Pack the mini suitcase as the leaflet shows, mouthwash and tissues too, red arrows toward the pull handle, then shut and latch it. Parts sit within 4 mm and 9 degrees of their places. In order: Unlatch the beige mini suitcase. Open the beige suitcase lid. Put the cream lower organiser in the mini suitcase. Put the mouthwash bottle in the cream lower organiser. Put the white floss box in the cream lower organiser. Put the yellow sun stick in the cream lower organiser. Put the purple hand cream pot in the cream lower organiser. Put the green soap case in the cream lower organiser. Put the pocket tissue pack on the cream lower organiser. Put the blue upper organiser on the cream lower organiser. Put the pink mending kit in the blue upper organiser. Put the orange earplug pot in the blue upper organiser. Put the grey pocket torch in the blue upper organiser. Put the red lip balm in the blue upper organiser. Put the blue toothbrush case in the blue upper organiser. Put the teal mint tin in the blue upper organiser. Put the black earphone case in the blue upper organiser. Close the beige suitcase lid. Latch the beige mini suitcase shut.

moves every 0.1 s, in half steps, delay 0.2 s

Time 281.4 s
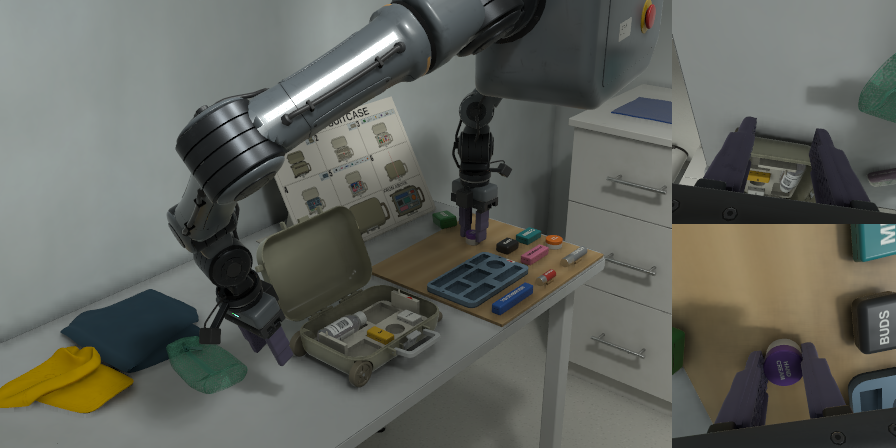C525 R570710698500600500569500427032e610577697 L467689552526593527428500569049e467576479

R483436470500472500500
R470456446500450500500e489476508
R461480427500432500500e462496504
R455492416500424500500e450506501
R459494415500424500500e445506500
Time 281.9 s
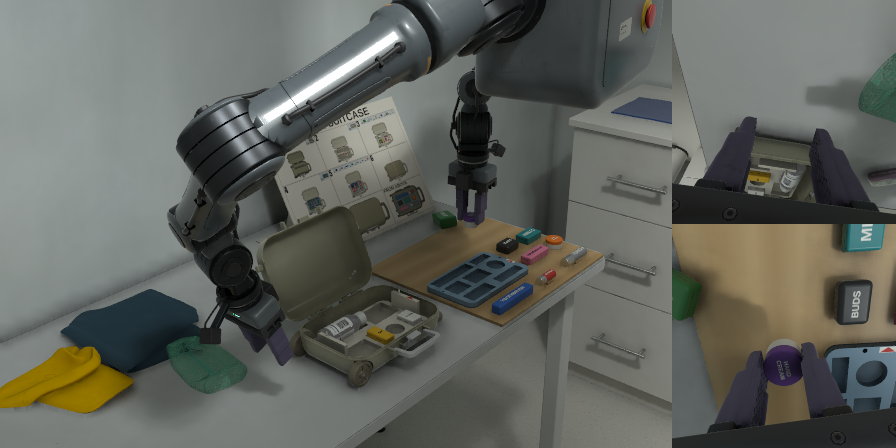C525 R567697692500600500583500445032e614569700 L467689552526593527428500569049e467576479

R458494419498424500500
R456494420498424500500
R457492417500424500500
R457492417500424500500
R458494419500426500500
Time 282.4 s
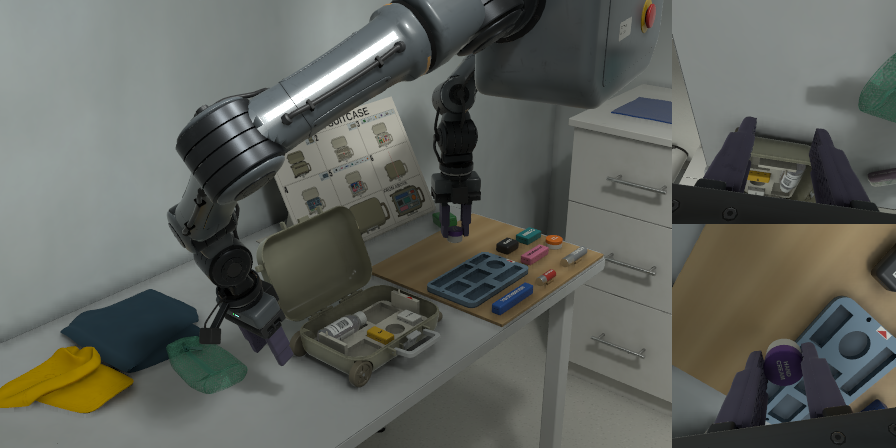C525 R555695669500600499599500516032e598571699 L467689552526593527428500569049e467576479

R457494417500424500500e411506473
R457492417500424500500e408502467
R458492419500424500500e416508462
R458494419500426500500e431520458
R460496419500426500500e432520451
